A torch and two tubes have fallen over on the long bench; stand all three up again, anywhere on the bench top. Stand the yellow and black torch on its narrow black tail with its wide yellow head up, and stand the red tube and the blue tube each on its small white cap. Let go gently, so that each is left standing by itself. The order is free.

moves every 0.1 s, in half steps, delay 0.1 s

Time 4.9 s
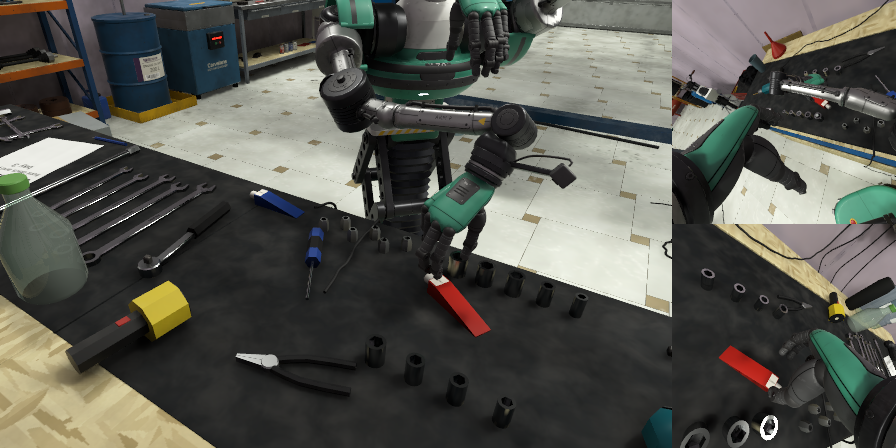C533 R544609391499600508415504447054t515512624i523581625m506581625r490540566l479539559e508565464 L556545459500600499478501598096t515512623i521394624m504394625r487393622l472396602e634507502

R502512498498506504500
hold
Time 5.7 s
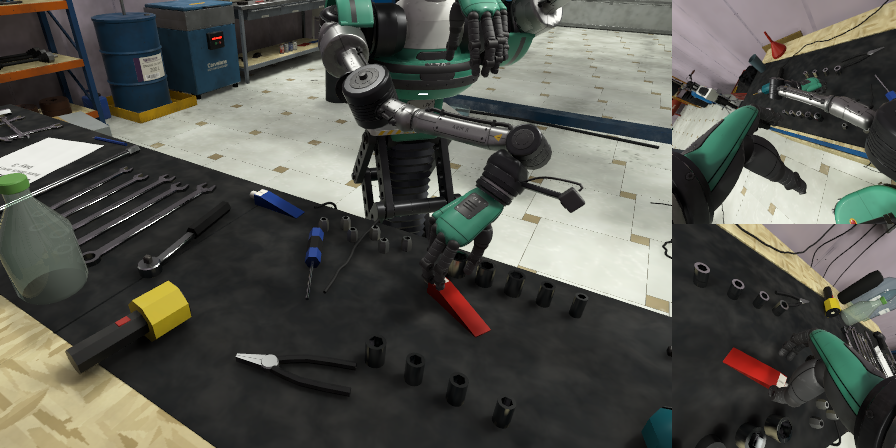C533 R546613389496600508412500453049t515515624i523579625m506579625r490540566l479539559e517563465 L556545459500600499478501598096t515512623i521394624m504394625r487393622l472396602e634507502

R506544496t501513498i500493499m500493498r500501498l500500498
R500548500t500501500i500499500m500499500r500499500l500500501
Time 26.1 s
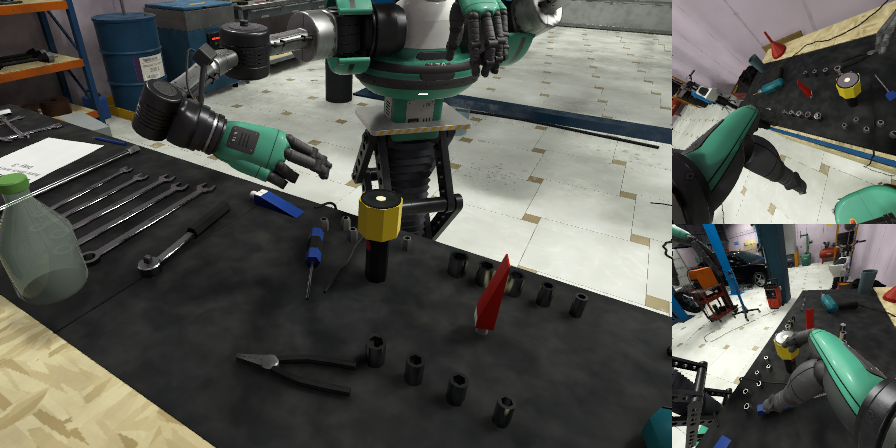C533 R481577416540569560588490453090t515494625i523599625m506599625r490540566l479539560e454545478 L556545459500600499478500598096t515512623i521394624m504394625r487393622l472396602e634507502

R474506570490460506500
R476510570490460506500e468490530
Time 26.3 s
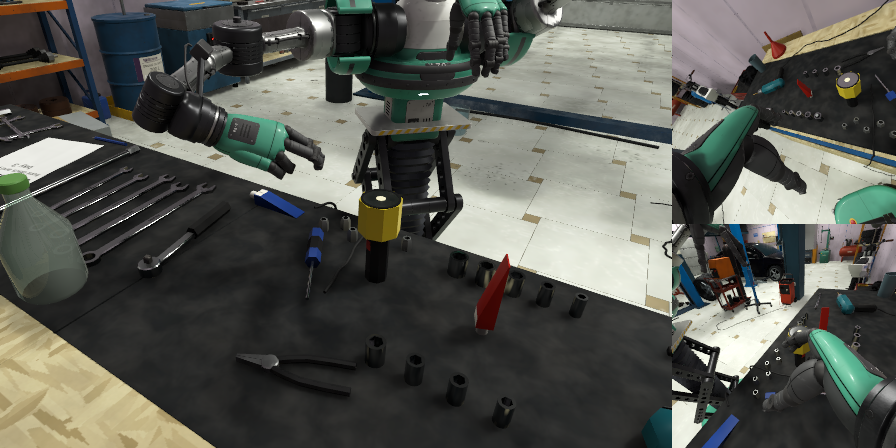C533 R477577425528573562594490469090t515494625i523599625m506599625r490540566l479539560e448544483 L556545459500600499478500598096t515512623i521394624m504394625r487393622l472396602e634507502

R478516570492460504500
R480518568492460504500
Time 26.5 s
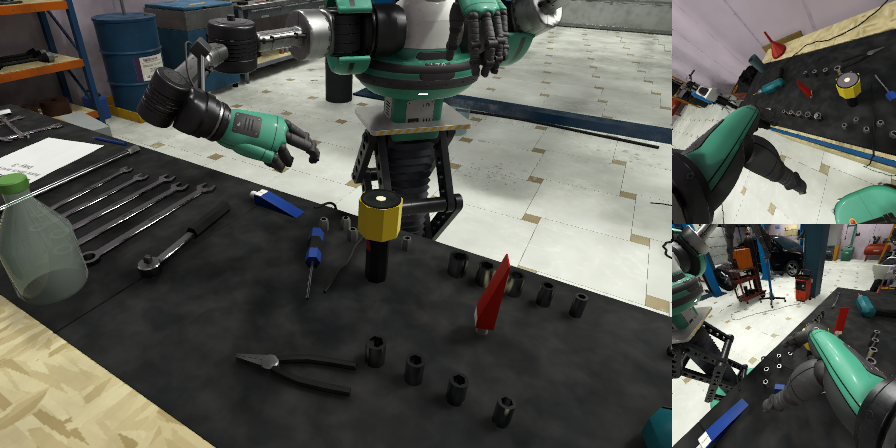C533 R474578432518576562598492483090t515494625i523599625m506599625r490540566l479539560e445543486 L556545459500600499478500598096t515512623i521394624m504394625r487393622l472396602e634507502

R482524568492460504500
R482526566492460504500
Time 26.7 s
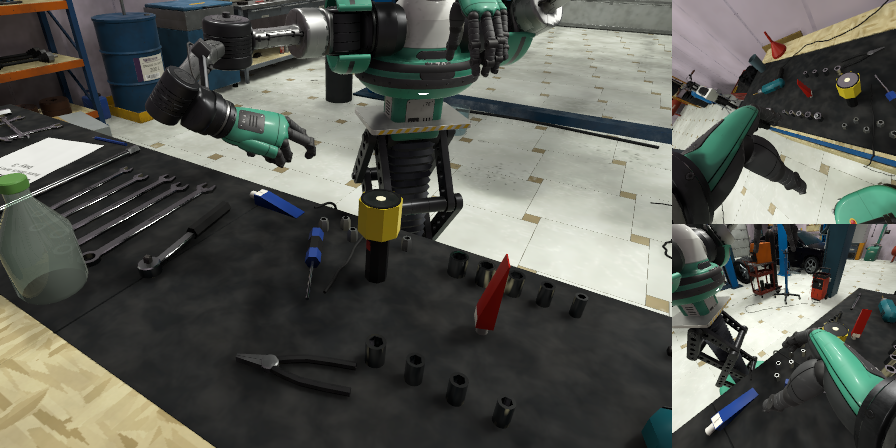C533 R472580438510577563599492493090t515494625i523599625m506599625r490540566l479539560e444543488 L556545459500600499478500598096t515512623i521394624m504394625r487393622l472396602e634507502

R484530564494460502500
R484532560494460502500e480498528
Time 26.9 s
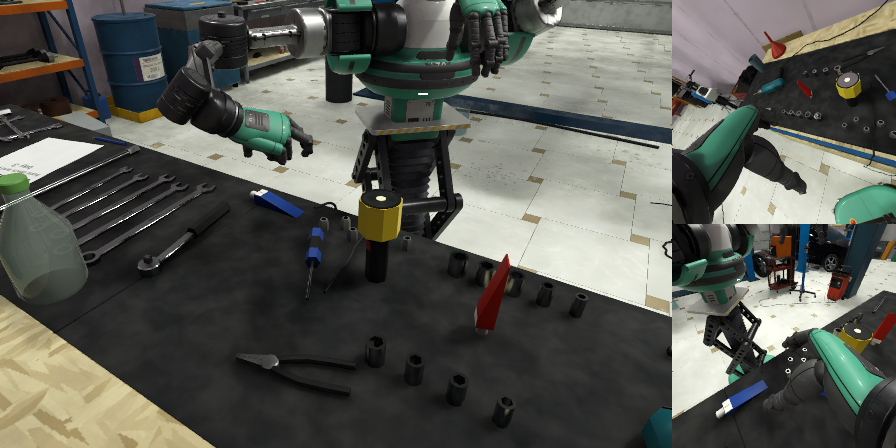C533 R470583444500579561600494508090t515494625i523599625m506599625r490540566l479539560e441544492 L556545459500600499478500598096t515512623i521394624m504394625r487393622l472396602e634507502

R486536558494460502500e484492526 Le500498502
R488538556494460500500e482494526
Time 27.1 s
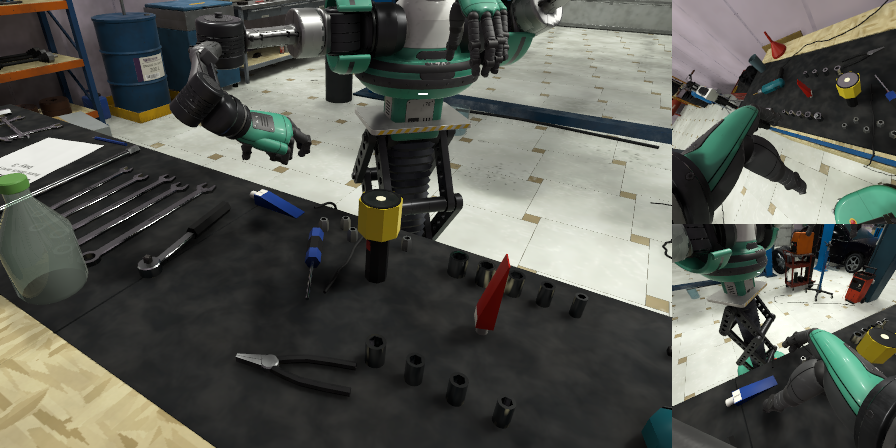C533 R468586450491581558597495522090t515494625i523599625m506599625r490540566l479539560e439544495 L556545459500600499478500598096t515512623i521394624m504394625r487393622l472396602e634507502

R490542554494462500500e484504524
R490540548494460500500e486504522
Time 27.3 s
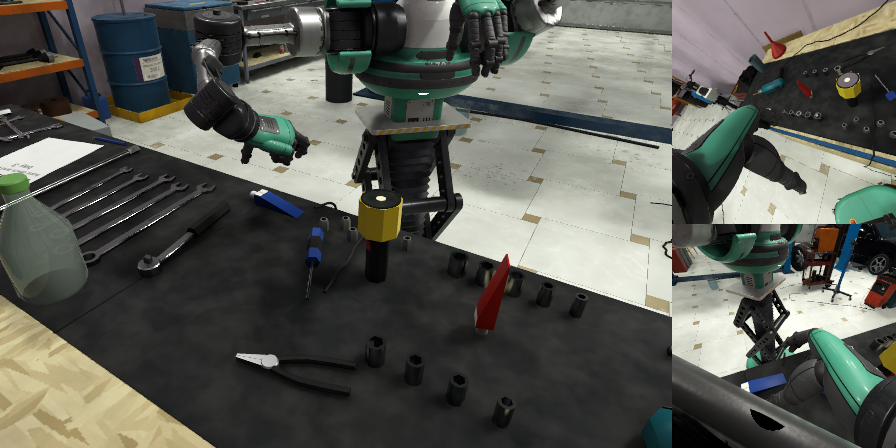C533 R466591456483582555593496536090t515494625i523599625m506599625r490540566l479539560e437543498 L556546459500600499478500598096t515512623i521394624m504394625r487393622l472396602e634507502

R490542544496460500500
R492544542496460498500
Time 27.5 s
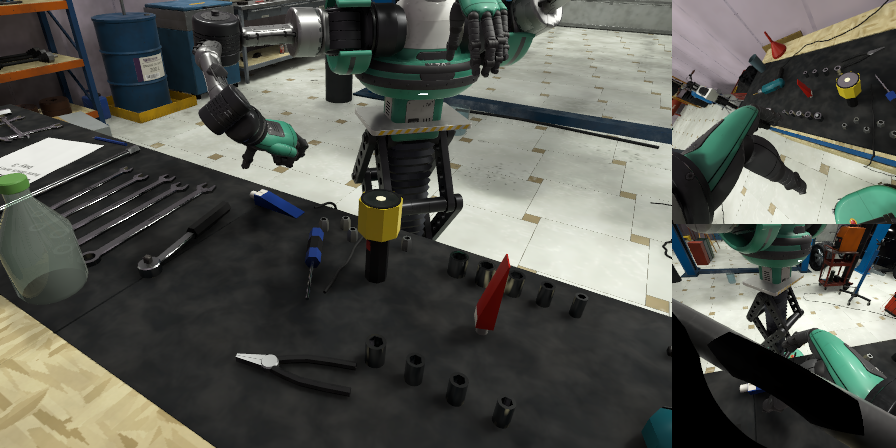C533 R465595461475583550587497548090t515494625i523599625m506599625r490540566l479539560e436544500 L556545459500600499478501598096t515512623i521394624m504394625r487393622l472396602e634507502

R492546538496460498500
R492548534494462498500
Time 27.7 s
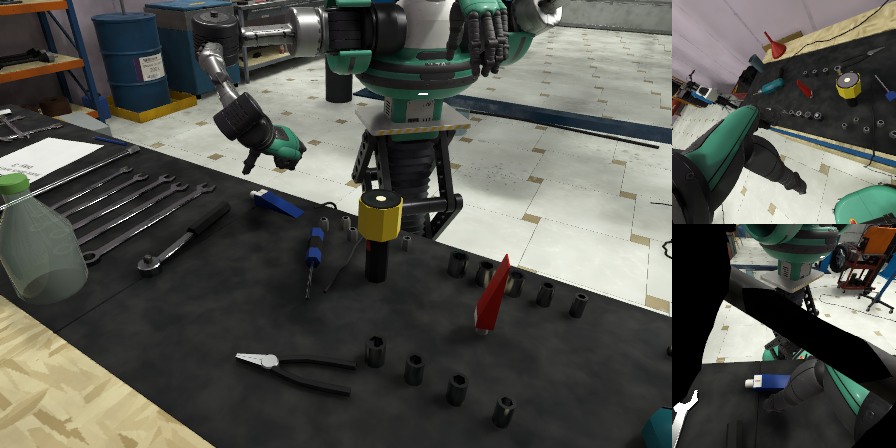C533 R464599465469584545580497561090t515494625i523599625m506599625r490540566l479539560e435545502 L556545459500600499478501598096t515512623i521394624m504394625r487393622l472396602e634507502

R494548528494462498500
R496544522494464498500
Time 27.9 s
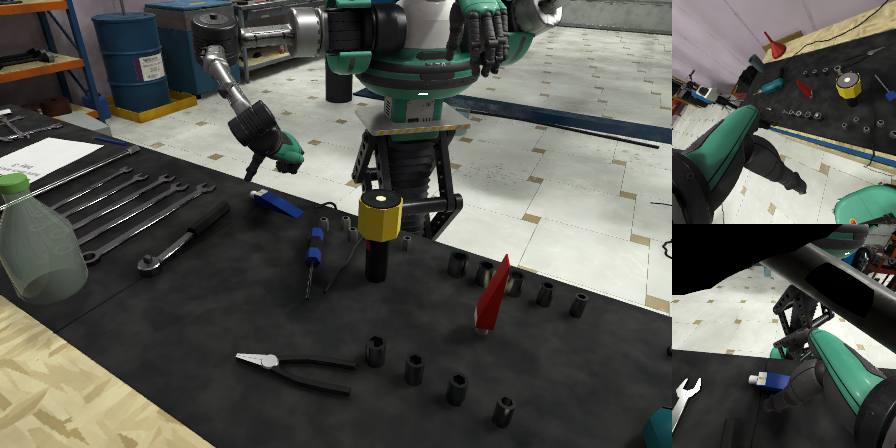C533 R463604468463585538570498571090t515494625i523599625m506599625r490540566l479539560e434545503 L556545459500600499478501598096t515512623i521394624m504394625r487393622l472396602e634507502

R498532516496472498500
R498522510498482498500
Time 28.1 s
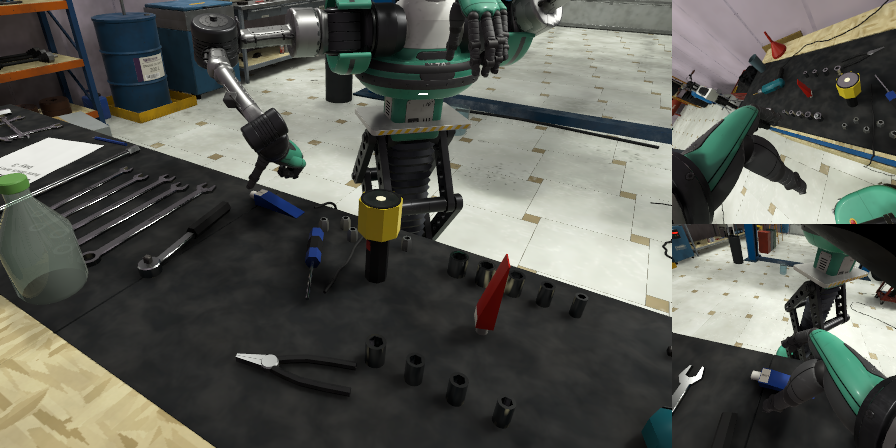C533 R462609470459586531560499580090t515494625i523599625m506599625r490540566l479539560e434546503 L556545459500600499478501598096t515512623i521394624m504394625r487393622l472396602e634507502

hold
hold
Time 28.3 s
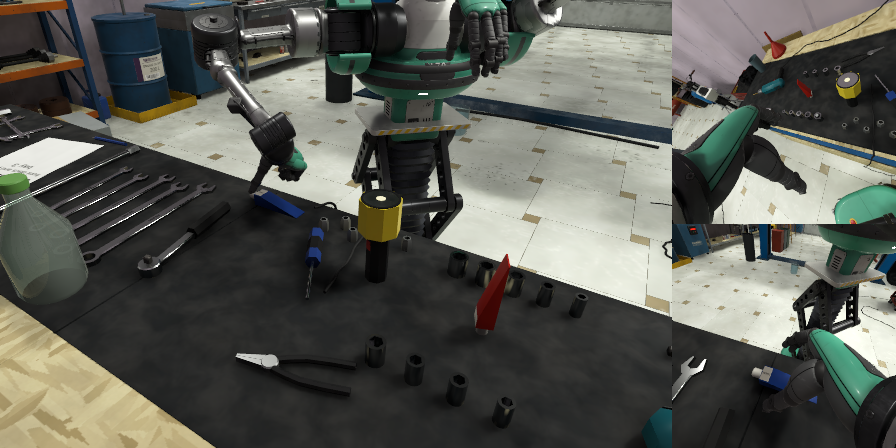C533 R462612471458586528554500584090t515494625i523599625m506599625r490540566l479539560e434546504 L556545459500600499478501598096t515512623i521394624m504394625r487393622l472396602e634507502

hold
hold
hold
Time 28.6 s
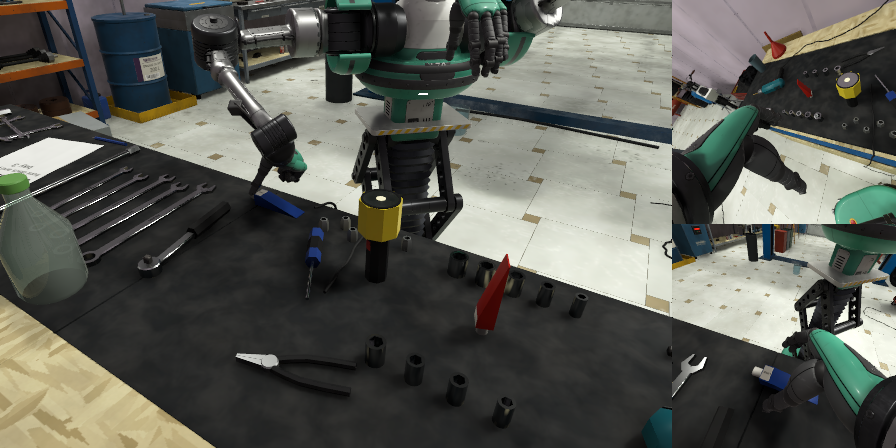C533 R462612472458586527554500584090t515494625i523599625m506599625r490540566l479539560e434546503 L556545459500600499478501598096t515512623i521394624m504394625r487393622l472396602e634507502

R500508502t500505500i500494500m500495500
R498518504t500511500i500489500m500489500
R498532504t500511500i500488500m500488500
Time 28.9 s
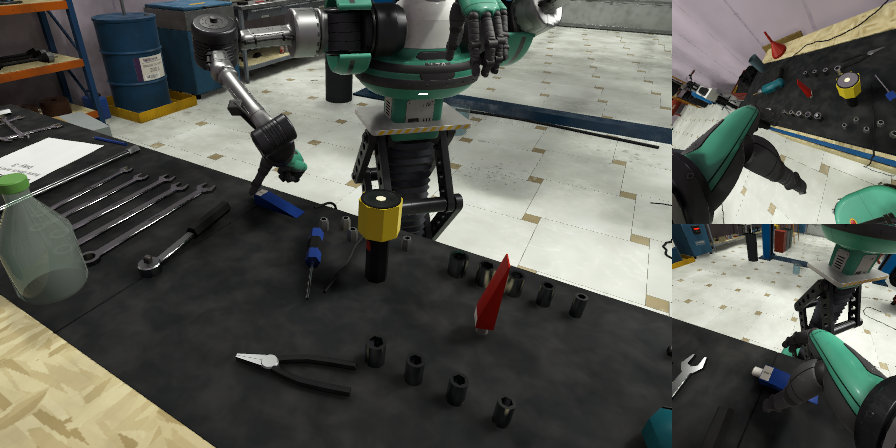C533 R462613472458586527554500584088t515495625i523598625m506598625r490540566l479539560e434547503 L556545459500600499478501598096t515512623i521394624m504394625r487393622l472396602e634507502

R500542502t500510500i500489500m500488500
R500546500t499510500i500488500m500488500
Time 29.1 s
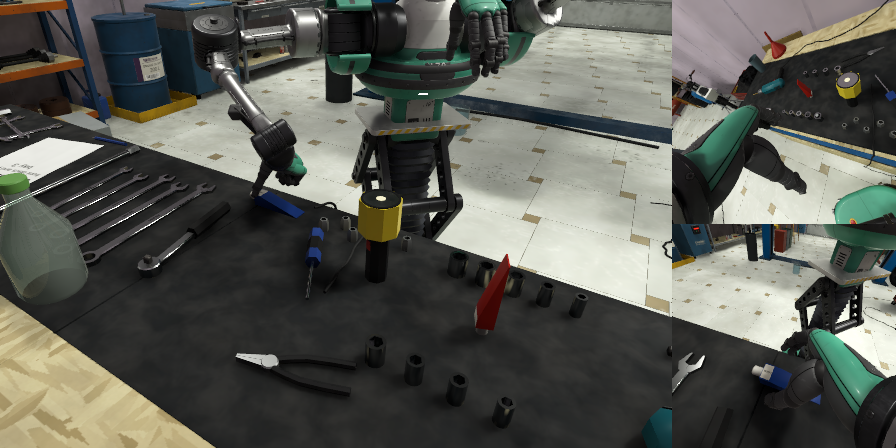C533 R461616472458586527554500584071t516503625i523589625m506590625r490540566l479539560e434547503 L556545459500600499478501598096t515512623i521394624m504394625r487393622l472396602e634507502

R502542500t499510500i500495500m500495500
R502530500t500508500i500495500m500495500
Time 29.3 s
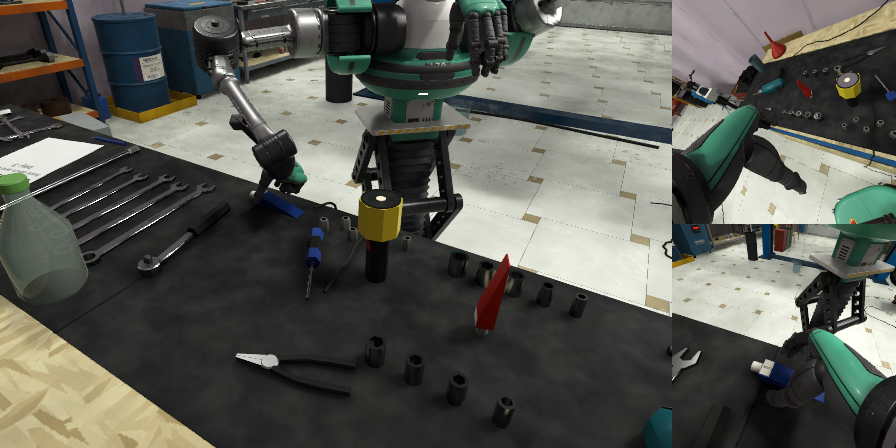C533 R461621472458586527554500584060t515508625i523583626m506583625r490540566l479539560e435548501 L556545459500600499478501598096t515512623i521394624m504394625r487393622l472396602e634507502

R500518500t500501500
Rt501511498i500491499m500491498r500501498l500501498
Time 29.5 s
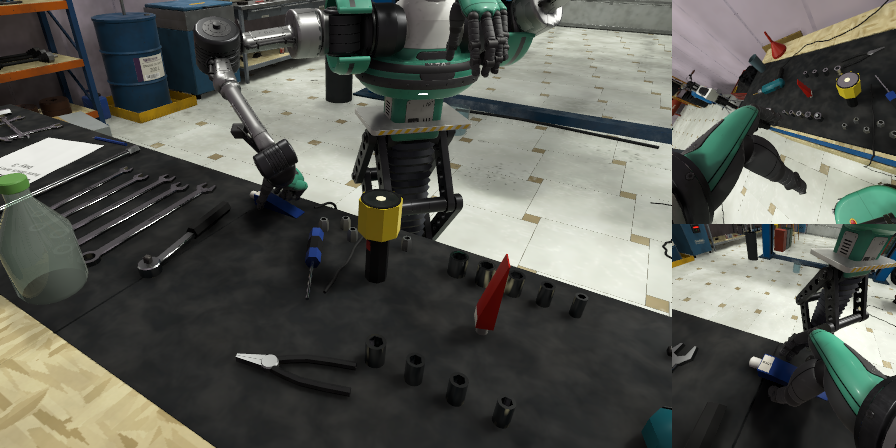C533 R462624472457586528554499584051t515514625i523580625m506580625r490540566l479539560e436548500 L556545459500600499478501598096t515512623i521394624m504394625r487393622l472396602e634507502

Rt502522495i499486498m499486497r500500497l501500497
R498504500498500500500t502524495m499486497r500500497l501501497
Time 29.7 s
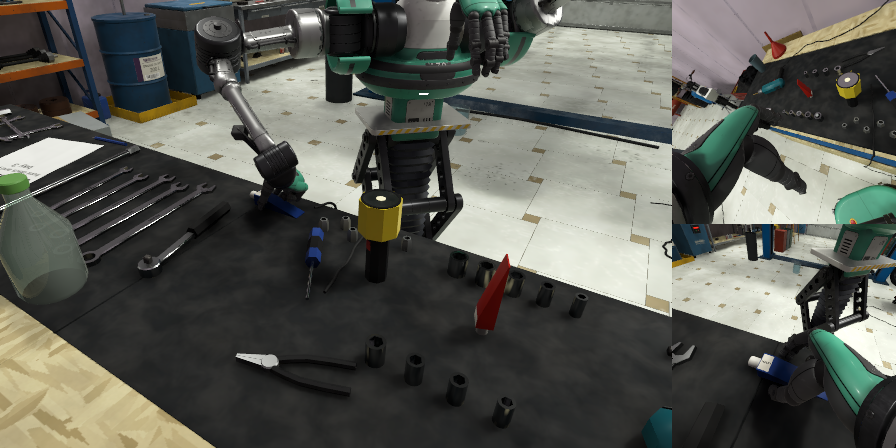C533 R462624472458586528554499584047t515516625i523577625m507579625r490540565l479539559e436548500 L556545459500600499478501598096t515512623i521394624m504394625r487393622l472396602e634507502

Rt499493501i501506501m499504502r500500502l500500502
R498502498t499486502i501508501m499508503r500500502l500500502
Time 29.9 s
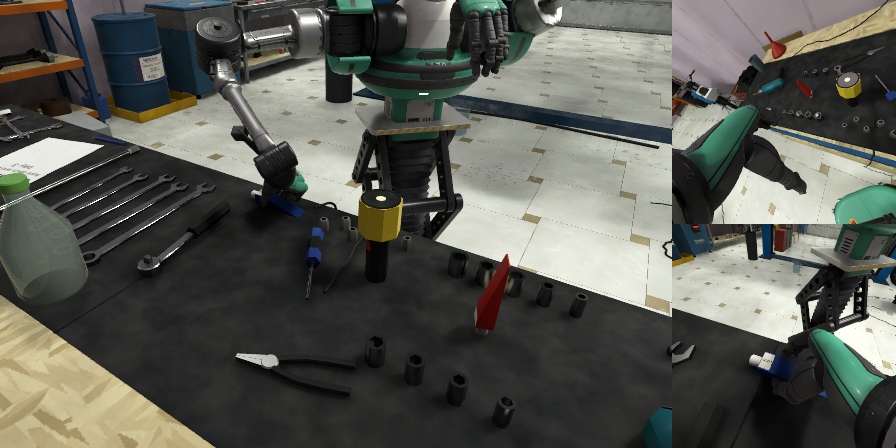C533 R462625472458586528554499584028t516527623i523570625m507570623r490540563l479539557e436548500 L556545459500600499478501598096t515512623i521394624m504394625r487393622l472396602e634507502

Rt499485502i501509501m499510503
Rt500493501i500503500m499510503r500500501l500500501
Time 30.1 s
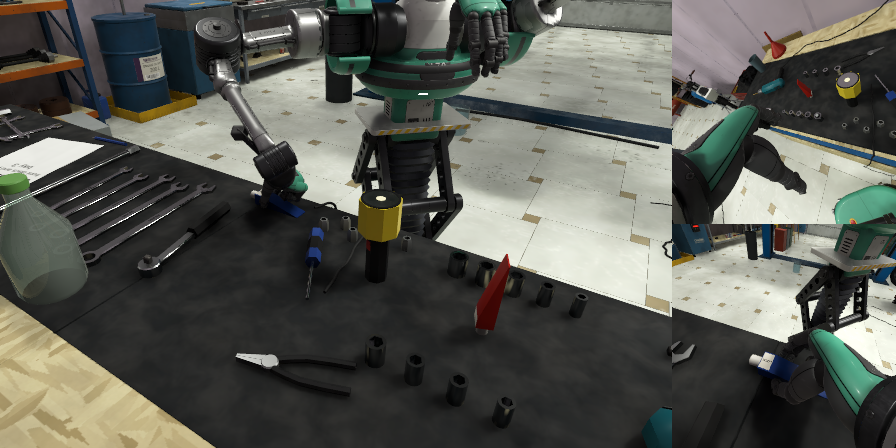C533 R462625472458587527554499584038t515521624i524575625m507572623r490540565l479539559e436548500 L556545459500600499478501598096t515512623i521394624m504394625r487393622l472396602e634507502

Rt500505500i500496500m499503503
Rt500514500i500489500m500495502
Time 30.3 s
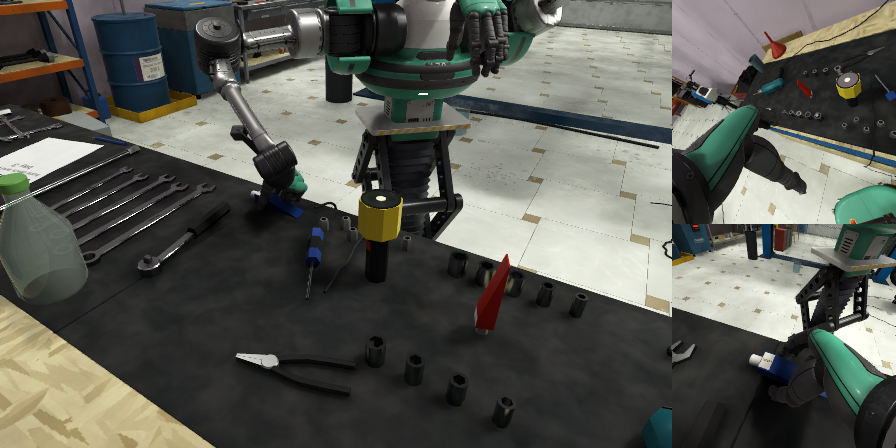C533 R462625472458587527554500584048t515514625i524579626m507573623r490540565l479539559e436548500 L556545459500600499478501598096t515512623i521394624m504394625r487393622l472396602e634507502

Rt500515500i500488500m500491502
Rt500503500i500499500m500500501
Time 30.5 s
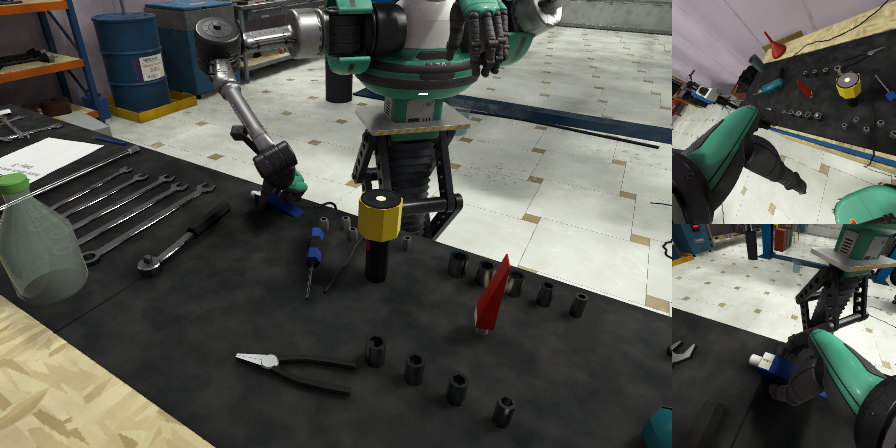C533 R462624472458587527554499584039t515519625i524574626m507572624r490540566l479539560e436548500 L556545459500600499478501598096t515512623i521394624m504394625r487393622l472396602e634507502

Rt501505498i499498499m499497499r500500499l500500499
Rt501510497i499496499m499496499r500500497l501500497
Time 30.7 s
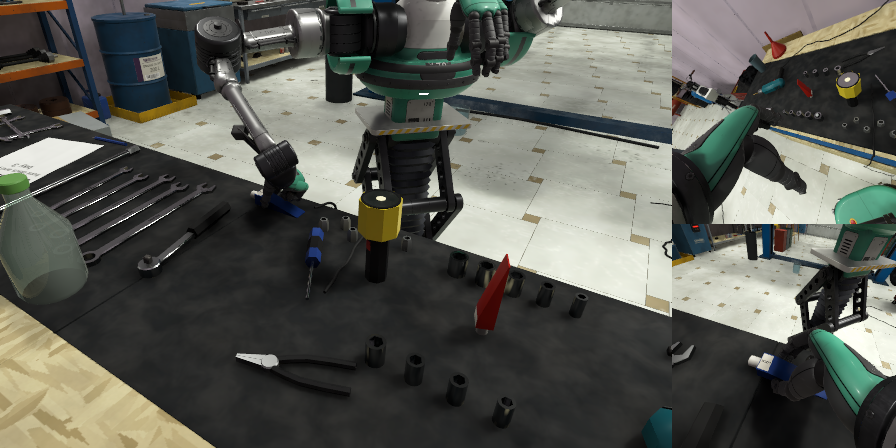C533 R462624472458587527554499584030t515525625i524569626m507569625r490540566l479539560e436548500 L556545459499600499478501598096t515512623i521394624m504394625r487393622l472396602e634507502

R496502500t501512497i499494499m499495499
R498492500t501509498r500500497
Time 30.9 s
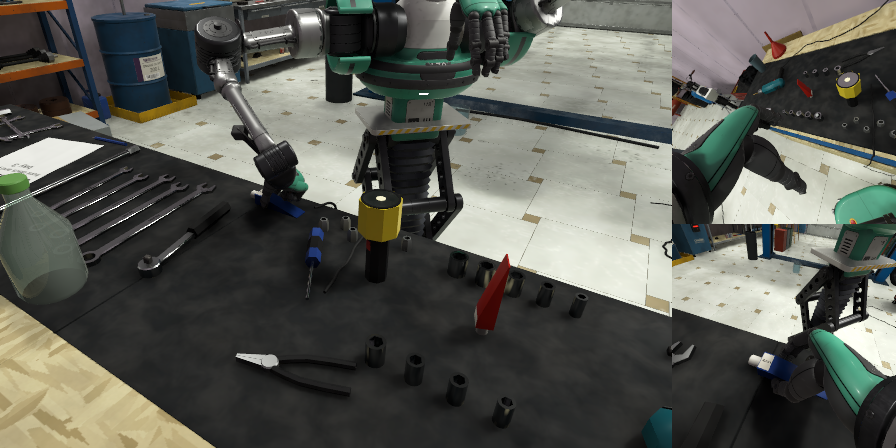C533 R462624472458587527554499584029t515526624i523570625m507570624r490540565l479539559e436548500 L556545459500600499478501598096t515512623i521394624m504394625r487393622l472396602e634507502

R498480498498500500500t501509498i500494498m499494499r500500497l501500498
R502460496494500492500t501507498l500500498
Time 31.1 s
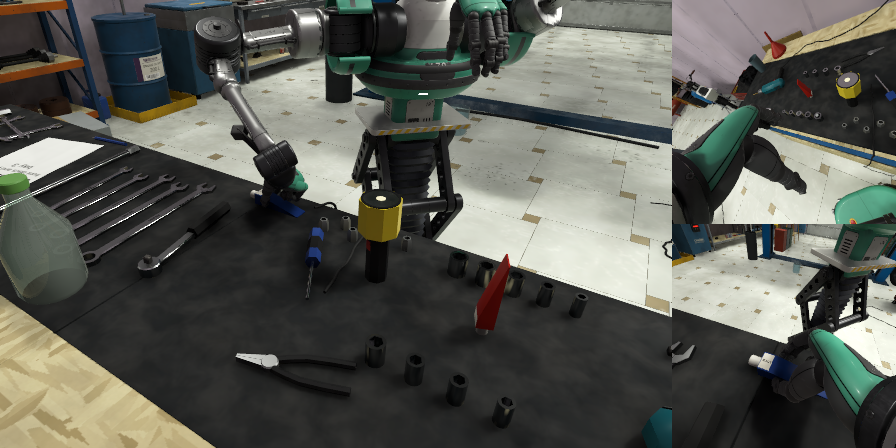C533 R462624472458587527554499584028t515527624i523570626m506569625r490540563l479539557e436548500 L556545459500600499478501598096t515512623i521394624m504394625r487393622l472396602e634507502

R506448494488500484500t500506499i500496499m500496499r500500497l500500498
R508450494484500476500t500507499r500500497l500500498
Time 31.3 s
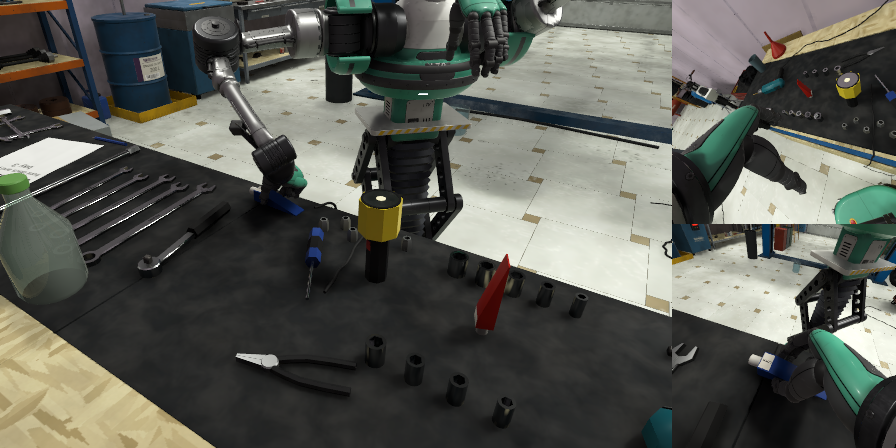C533 R462621472460588526554500584028t515526624i524569625m506569625r490540561l479539556e435548502 L556545459500600499478500598096t515512623i521394624m504394625r487393622l472396602e634507502

R510462492480500470500t501509498m500496499l500501498
R510472490480500466500t501511497i499496499r500501497l500501498
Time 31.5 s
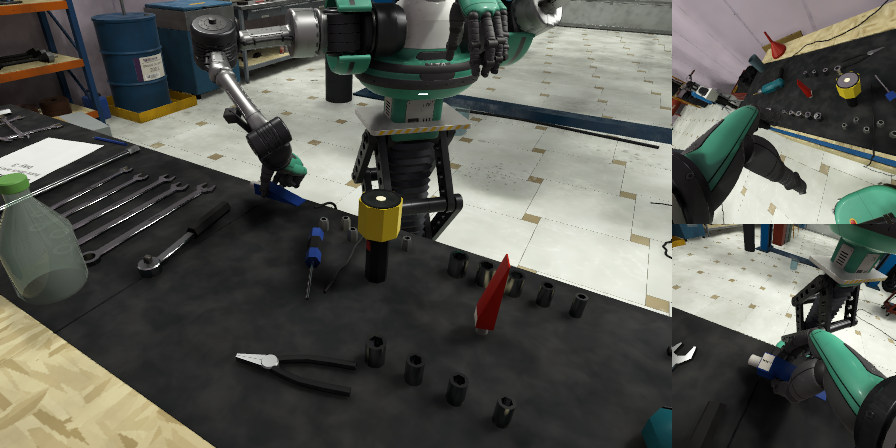C533 R463616471467592521554500584029t515525624i524569625m506568625r491540560l479539554e433547507 L556545459500600499478500598096t515512623i521394624m504394625r487393622l472396602e634507502

R508476490480500466500m500495499l500501498
R506480492480500466500t501510498i499495499
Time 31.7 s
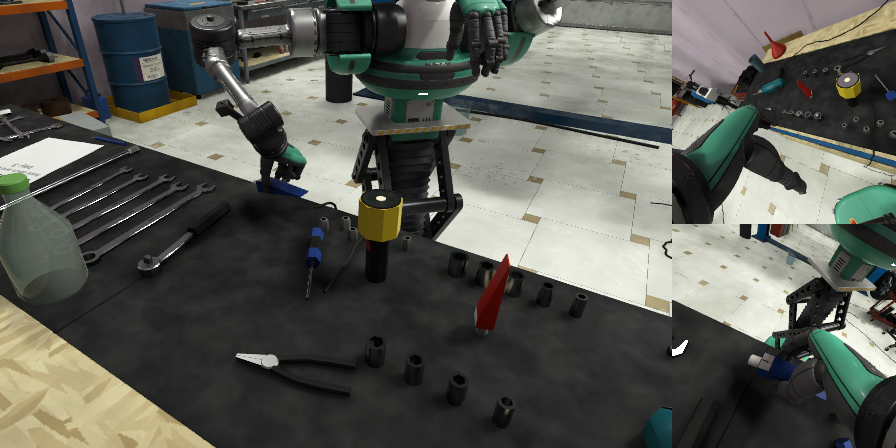C533 R464613469478597514554500584028t515526624i524569625m506569625r491540558l479540553e431547512 L556545459500600499478501598096t515512623i521394624m504394625r487393622l472396602e634507502

R506482492478500466500r499501499l500501499
R506484494478500466500l500501499e492512548
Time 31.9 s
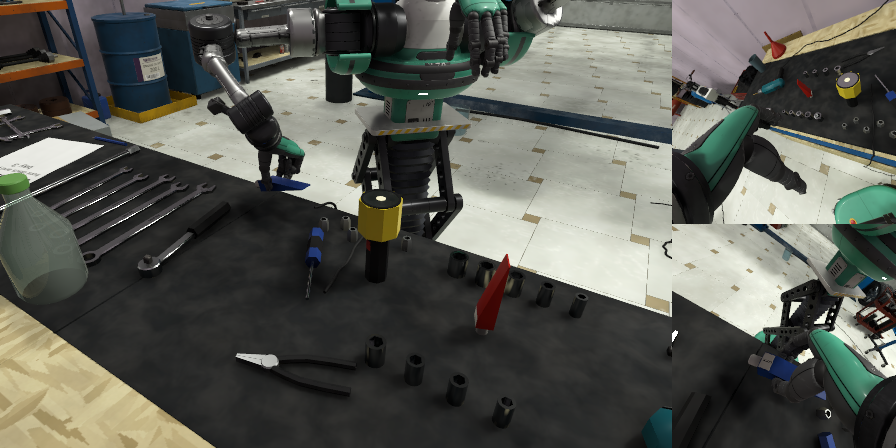C533 R466611468490599507554500584028t515526624i523569625m507569625r491541557l479541552e429547516 L556545459500600499478500598096t515512623i521394624m504394625r487393622l472396602e634507502

R504486494478500466500e494518544
R502486494478500466500i500495499r500502499
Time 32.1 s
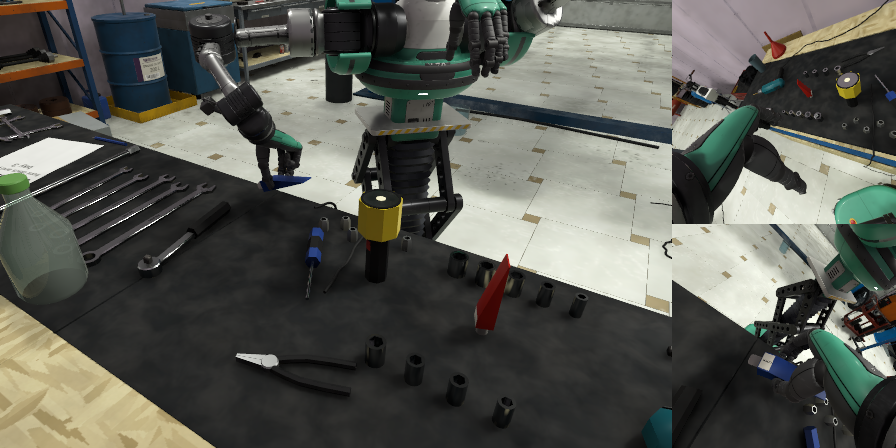C533 R467609467502600498553500584028t515526624i523569625m507569625r490541557l478541551e428548521 L556545459500600499478500598096t515512623i521394624m504394625r487393622l472396602e634507502

R502488496480500466500
R502490496480500466500
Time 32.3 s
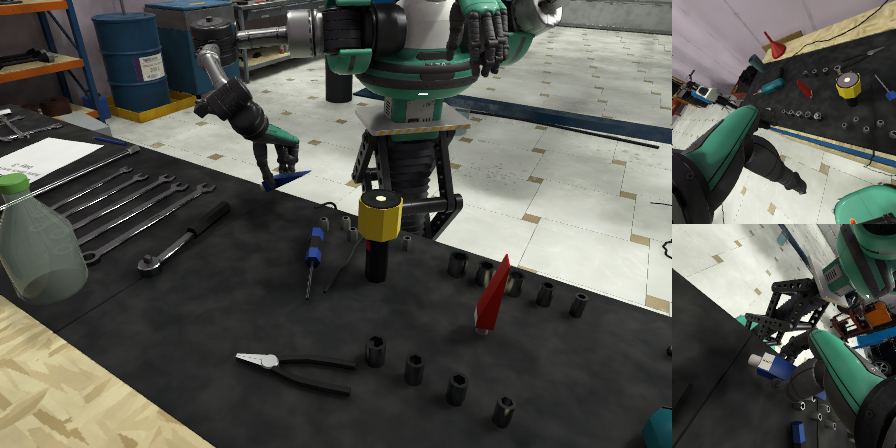C533 R467608466514599491554500584028t515526624i523569625m507569625r490542556l478542551e428550526 L556545459500600499478501598096t515512623i521394624m504394625r487393622l472396602e634507502

R500492496478500466500
R498492496478500466500
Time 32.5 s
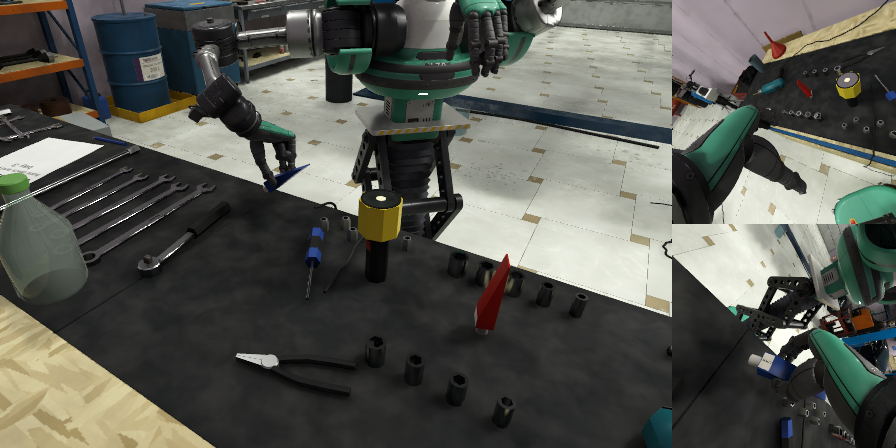C533 R468607466526595484554500584028t515526624i524569625m507569625r490543556l478542551e428551530 L556545459500600499478501598096t515512623i521394624m504394625r487393622l472396602e634507502

R498496498480500466500
R500498498480500466500
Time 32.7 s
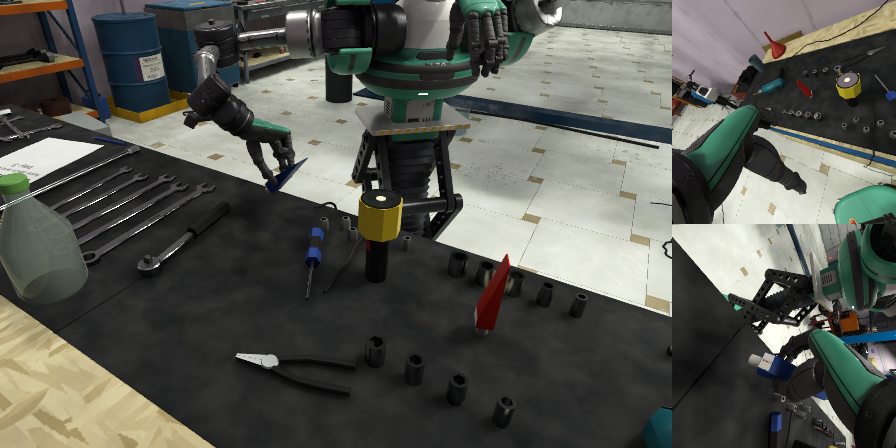C533 R468606465537590476554500584028t515526624i524569625m507569625r490543556l478542551e428553534 L556545459500600499478501598096t515512623i521394624m504394625r487393622l472396602e634507502

R500500498478500466500e504522530
R498506498478500466500
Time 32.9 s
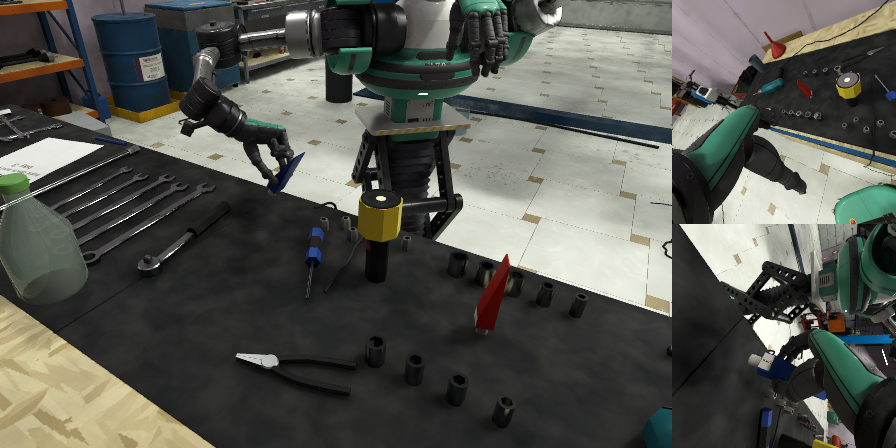C533 R469606464547583470554500584028t515526624i524569625m507569625r490543556l478542551e428554537 L556545459500600499478501598096t515512623i521394624m504394625r487393622l472396602e634507502

R498512496478500466500
R498518498478500466500
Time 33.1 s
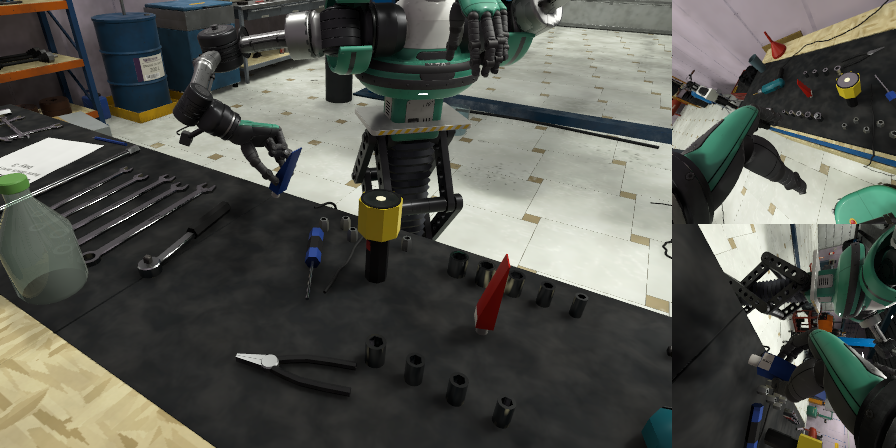C533 R469606464557574464554500584028t515526624i524569625m507569625r490543556l478542551e428557540 L556545459500600499478501598096t515512623i521394624m504394625r487393622l472396602e634507502

R498518498480500468500
R498516498484500474500
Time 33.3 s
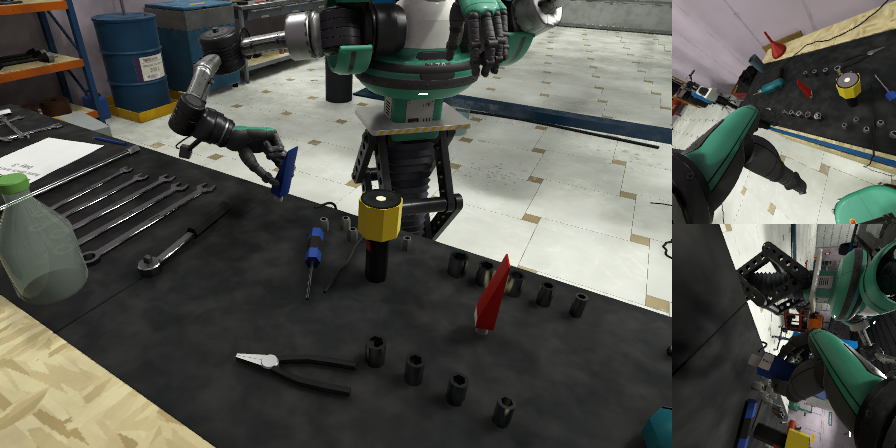C533 R469607463565563459554500584028t515526624i524569625m507569625r490543556l478542551e429558541 L556545459500600499478501598096t515512623i521394624m504394625r487393622l472396602e634507502

R500510498488500482500
R500506500
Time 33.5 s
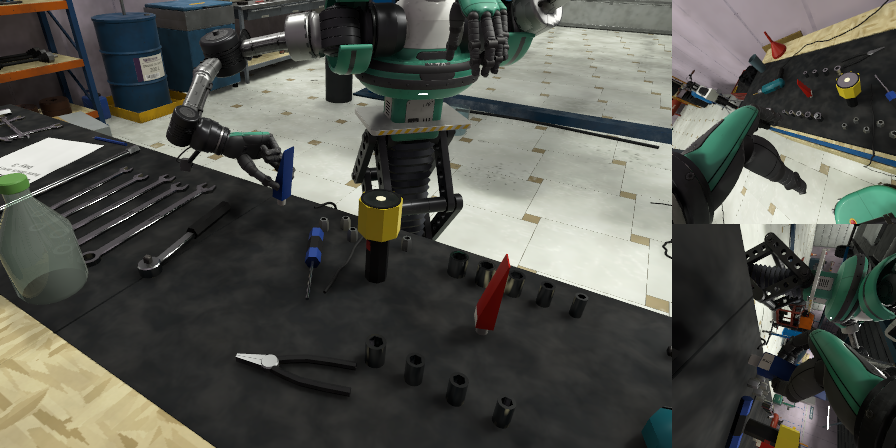C533 R469609463571554455554500584028t515526624i524569625m507569625r490543556l478542551e429559541 L556545459500600499478501598096t515512623i521394624m504394625r487393622l472396602e634507502

hold
Rt499510498m499494498
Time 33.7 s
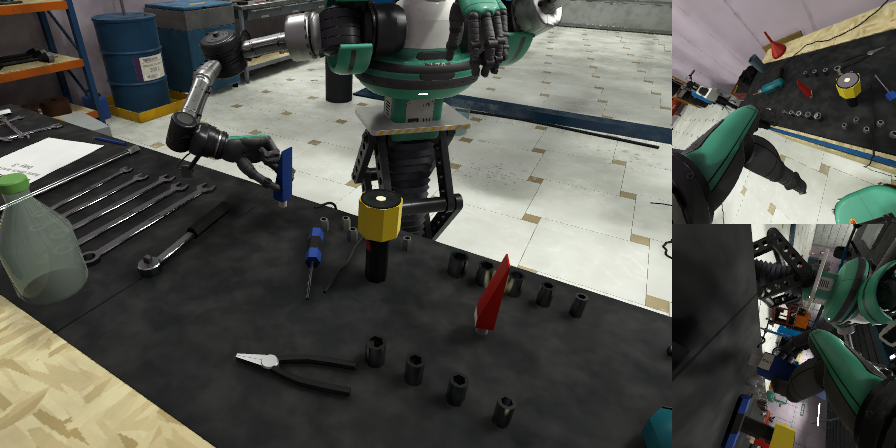C533 R469609463573550453554500584028t515526624i524569625m507569625r490543556l478542551e429560541 L556545459500600499478501598096t515512623i521394624m504394625r487393622l472396602e634507502

hold
R500500500
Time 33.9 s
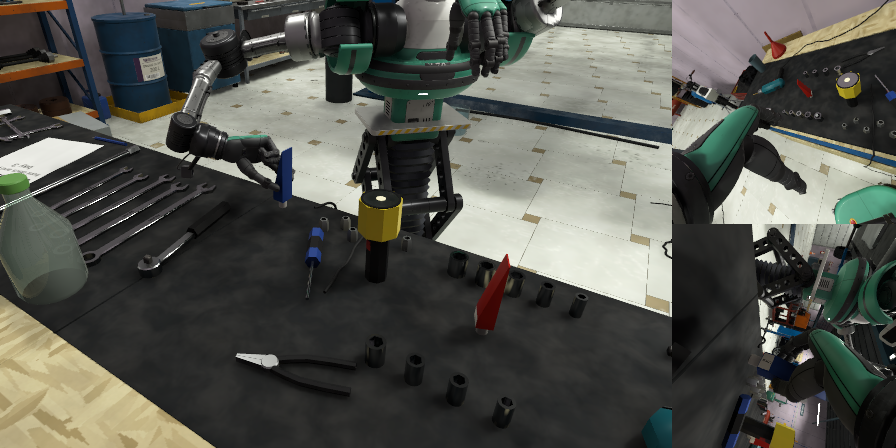C533 R469609463573550453554500584028t515526624i524569625m507568625r490543556l478542551e429560541 L556545459500600499478501598096t515512623i521394624m504394625r487393622l472396602e634507502

R500506500498500498500e502510502
R500516502496500496500
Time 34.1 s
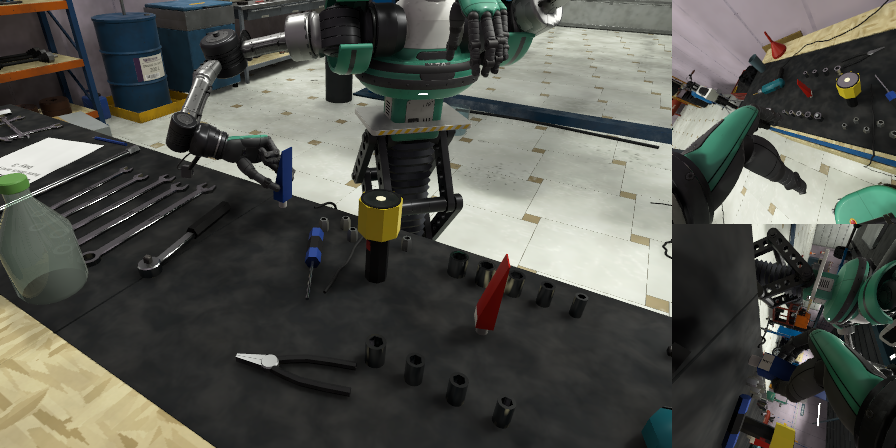C533 R469609463573550453554500584028t514526624i524569625m506568625r490543556l478542551e429560541 L556545459500600499478501598096t515512623i521394624m504394625r487393622l472396602e634507502

R498520502496500494500
R498520502496500492500e498492492
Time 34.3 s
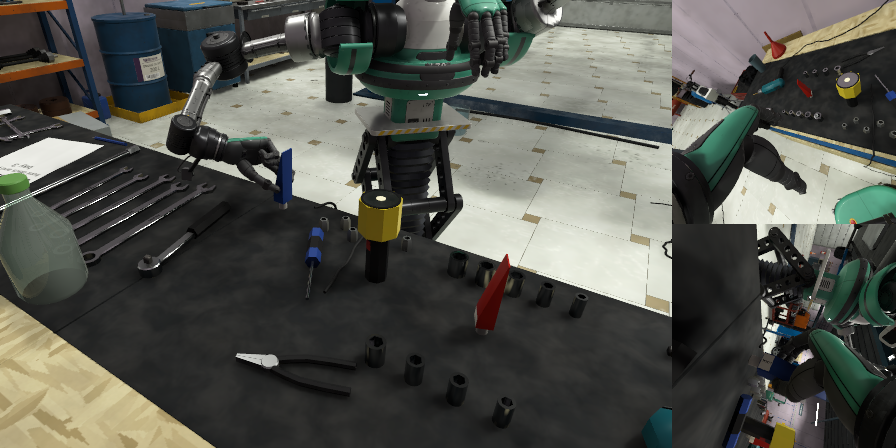C533 R469611463574549453554501584028t514526624i524569625m506568625r490543556l478542551e429561541 L556546459500600499478501598096t515512623i521394624m504394625r487393622l472396602e634507502

R498516502e498490494
R500510502498500498500e498490496
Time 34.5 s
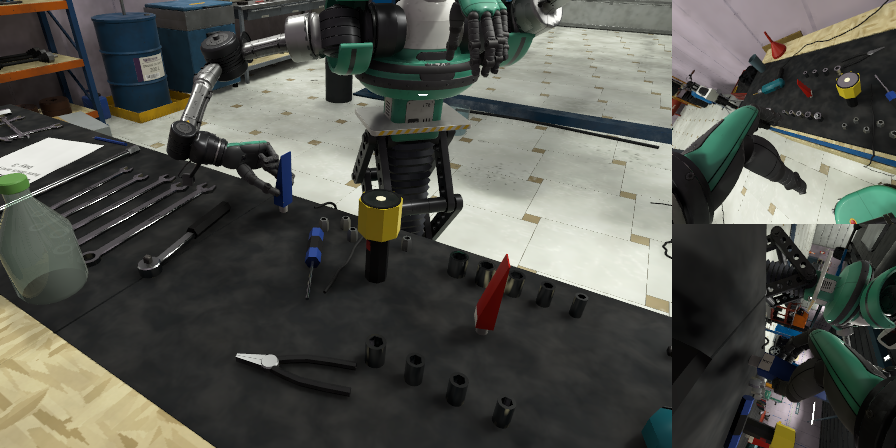C533 R469613463575546452554500584028t514526624i524569625m506568625r490543556l478542551e429561541 L556545459500600499478501598096t515512623i521394624m504394625r487393622l472396602e634507502

Re498492496
R500502500
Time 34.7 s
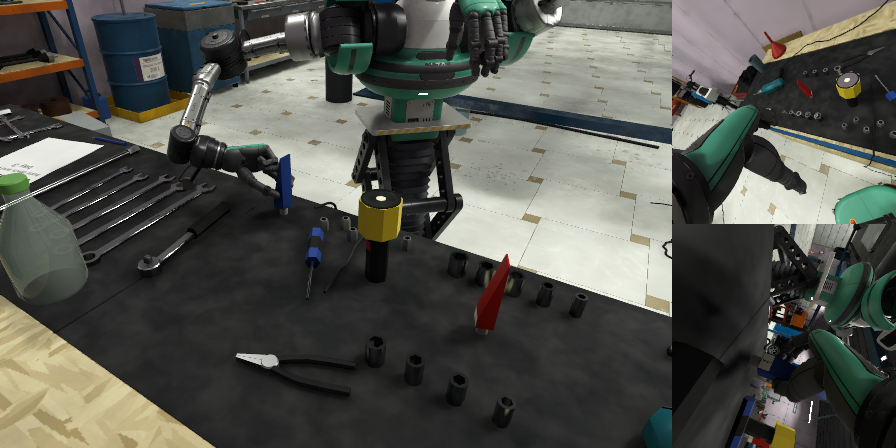C533 R469614463575545452554500584028t514526624i524569625m506568625r490543556l478542551e429560540 L556545459500600499478501598096t515512623i521394624m504394625r487393622l472396602e634507502

R500500500
hold
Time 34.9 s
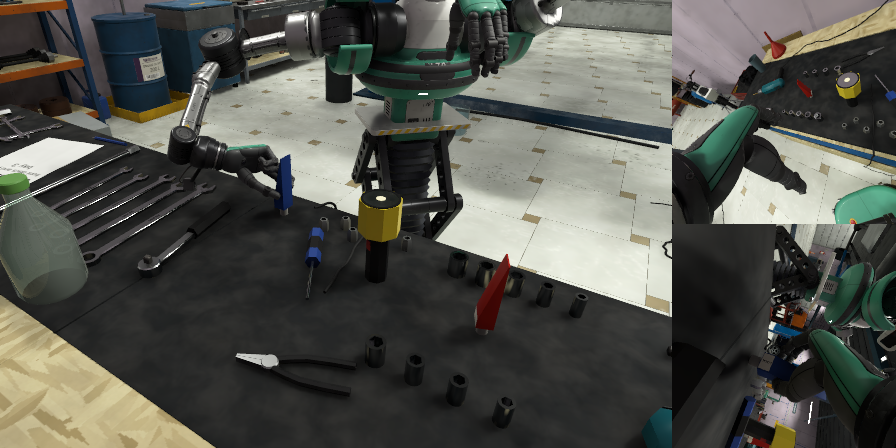C533 R469614463575545452554501584028t514526624i524569625m506568625r490543556l478542551e429559540 L556545459500600499478501598096t515512623i521394624m504394625r487393622l472396602e634507502

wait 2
R500502500
R500504500e498492496
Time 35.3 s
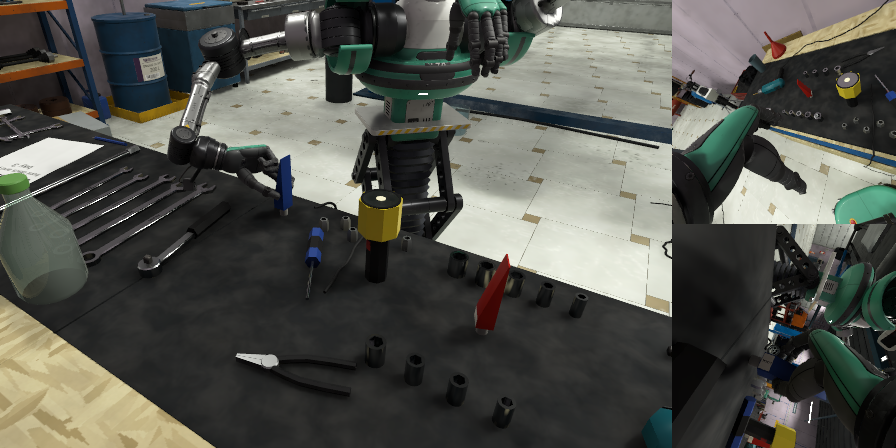C533 R469614463575545452554501584028t514526624i524569625m506568625r490543556l478542551e429559540 L556545459500600499478501598096t515512623i521394624m504394625r487393622l472396602e634507502

Re498488496
R500504500
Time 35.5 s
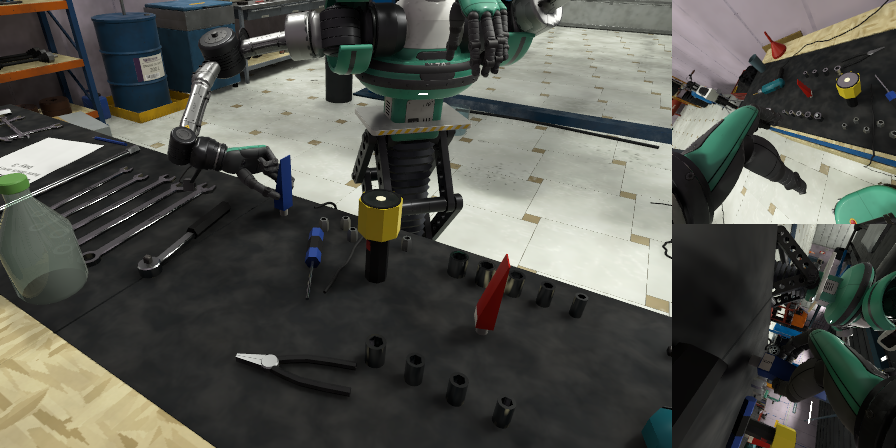C533 R469615463575545452554501584028t514526624i524568625m506568625r490543556l478542551e428558539 L556545459500600499478501598096t515512623i521394624m504394625r487393622l472396602e634507502

hold
hold
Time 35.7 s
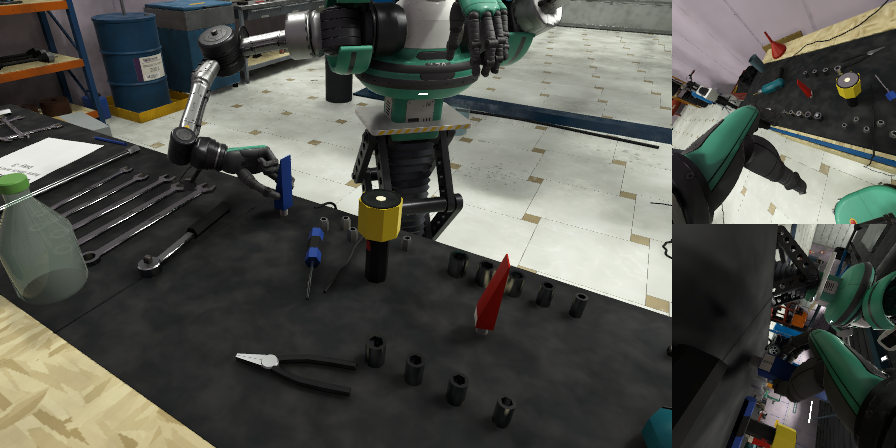C533 R469615463575545452554501584028t513526624i524568625m506568625r490543556l478542551e428557539 L556545459500600499478501598096t515512623i521394624m504394625r487393622l472396602e634507502

Rt502510498m501494498
hold
